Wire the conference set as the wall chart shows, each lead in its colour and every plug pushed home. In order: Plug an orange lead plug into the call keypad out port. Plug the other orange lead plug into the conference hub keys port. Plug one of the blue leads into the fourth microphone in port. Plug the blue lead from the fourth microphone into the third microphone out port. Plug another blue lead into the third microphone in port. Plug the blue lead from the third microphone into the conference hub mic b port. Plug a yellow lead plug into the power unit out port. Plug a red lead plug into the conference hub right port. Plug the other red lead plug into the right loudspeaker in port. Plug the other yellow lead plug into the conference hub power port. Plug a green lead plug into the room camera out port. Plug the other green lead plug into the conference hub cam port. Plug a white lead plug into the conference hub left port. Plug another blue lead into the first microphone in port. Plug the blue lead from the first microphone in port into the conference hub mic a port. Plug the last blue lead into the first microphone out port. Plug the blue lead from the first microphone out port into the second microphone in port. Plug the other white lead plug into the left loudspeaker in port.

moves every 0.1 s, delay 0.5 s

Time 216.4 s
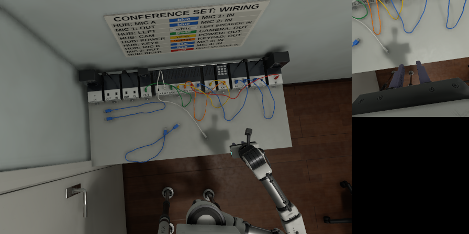C582 R570785257501597524598494520032e611735163

R464511506490475491500
R460512507491475491500
R458513508491475491500
R456514509492474492500
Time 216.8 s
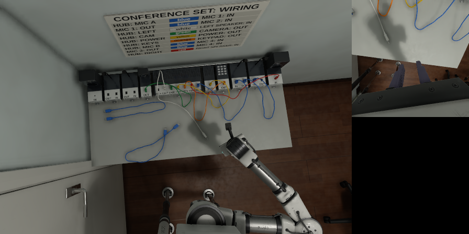C582 R559788258515599508580483558032e613724191

R454515509494474492500e458500569
R452516508496473492500e451501565
R452517509497473491500
R453517509498474490500
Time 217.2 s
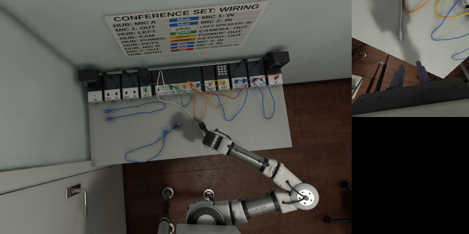C582 R543793261527596501550485585032e605721223

R453517509500474489500e431496548
R456518509501475488500e425490540
R459517509502475487500e427497531
R464517508503476486500e430507523
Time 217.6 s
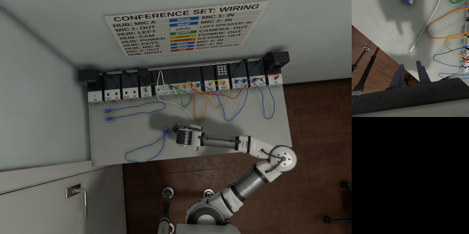C582 R523800265538592506511489599032e584722252

R469517507504478485500e430503516
R476515506505481485500e433497509
R482514505504484486500e444503504
R489511504503489490500
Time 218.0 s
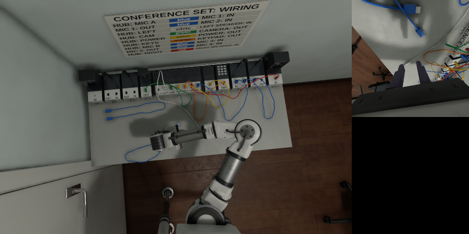C582 R504808269549584523471491595032e553721270

R495508502502495494500
R499504501501498498500
hold
hold
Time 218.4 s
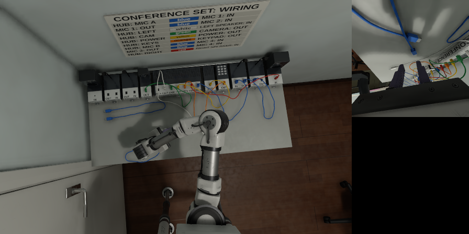C582 R491815272556570544441496581032e525722275

hold
hold
R505501504499500500500
R511504510
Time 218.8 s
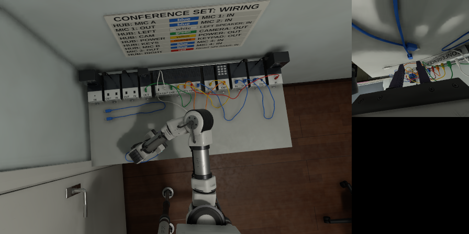C582 R489818273558564550435499576032e520724276

R517507515499501500500
R520510517
R516515513499500501500
R509519508e505508501
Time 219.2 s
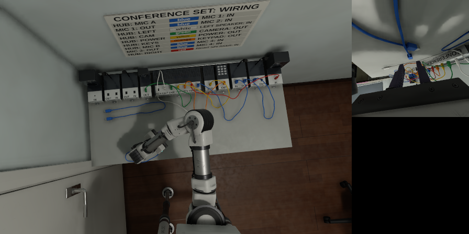C582 R490818273558564550435499576032e520724276

R504516504e498508501
R501510502
R500505500
hold
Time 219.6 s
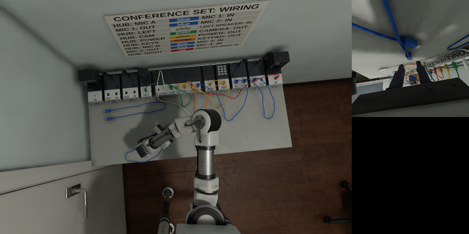C582 R498823280558565549435500576032e529725276

R500500500
R500499500500500500469
hold
R500500500
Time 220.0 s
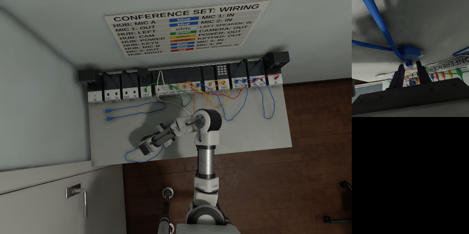C582 R499828281558566549435500576032e528727276

hold
hold
hold
hold
hold
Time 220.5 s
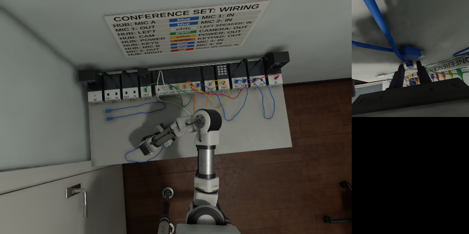C582 R499827281558566549435500576029e528727276

R500496501
R499490502500500502500
R495481506499501508500
R491473509498501514500
R486468513497502520500e547477488
R480466516496503525500e557488485
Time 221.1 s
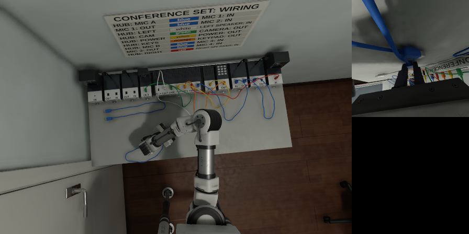C582 R499827281558566549435500576015e528727276

R474466520495504527500
R469466523494505527500
R465468526493505527500
R462470527492505527500
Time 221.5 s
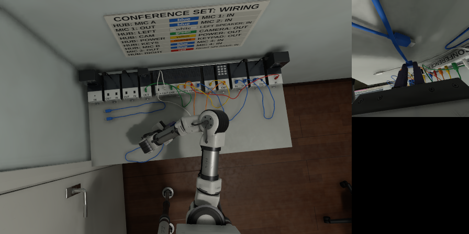C582 R496820283550572547436494577015e536720274

R460474528491506527500e515517498
R459478529489506526500e507522502
R460484530488506525500e500531506
R461491529487506525500e495536508
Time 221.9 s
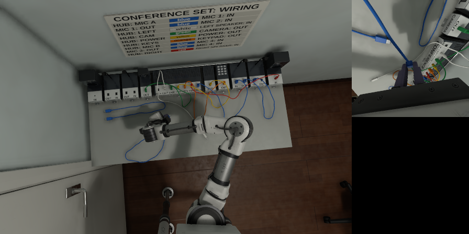C582 R484803293518591537449476583015e560717266

R462500528486505524500
R464508527485505524500
R469519525485505522500
R474529523485505520500
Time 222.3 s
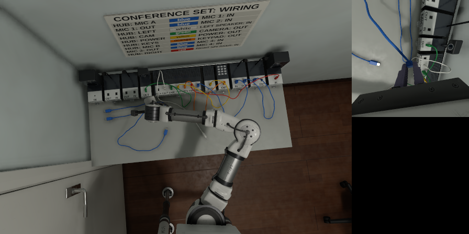C582 R467792305484596523467472590015e563727267

R480536518488503515500e484544500
R485539514492502510500e483534500
R490535509
R495528505
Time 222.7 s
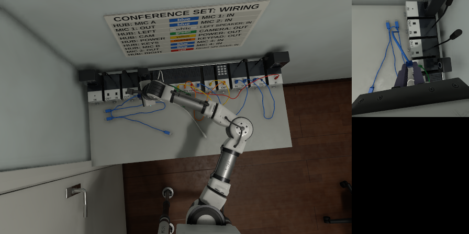C582 R453792316456589508482482597015e560740270

R498517502
R499509501
R500504501
hold
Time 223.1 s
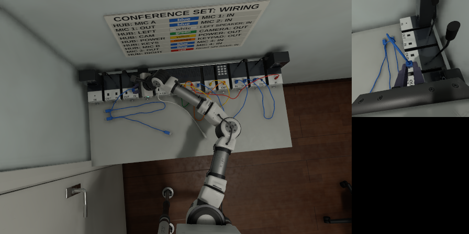C582 R444806324437577496489496599015e553759270

hold
hold
hold
R500501500
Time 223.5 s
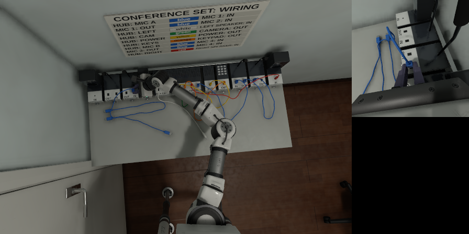C582 R443814326436577496490497599015e550764270

R500503500
R500505500500501501500
R500506500
R500506500500500500500
R500506500
R500507500
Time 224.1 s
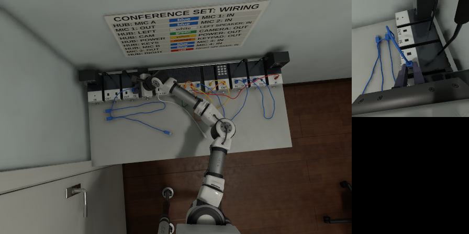C582 R443815326436577496489497599015e550764270

R500508500
R499509500
R499509500
R499511500e498499501
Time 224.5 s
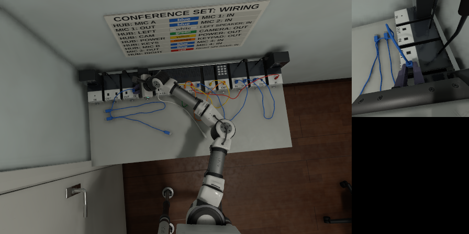C582 R443817326436576496490497599015e550766270

R499513500e498501500
R499514500
R500513500
R499516500
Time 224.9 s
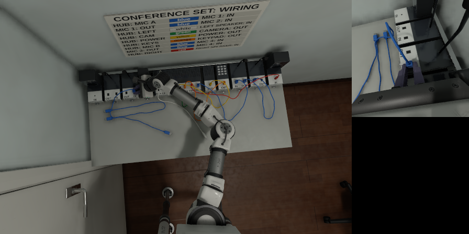C582 R443818326435576496490496599015e550767269

R499518500
R499521500
R499502501500500498500
R499500500
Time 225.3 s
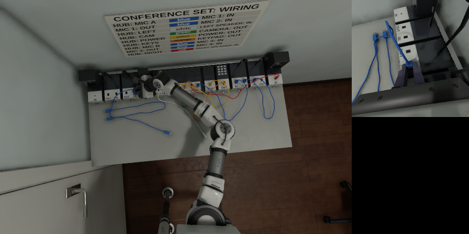C582 R443819326435576496490496599015e550767269

hold
hold
hold
hold
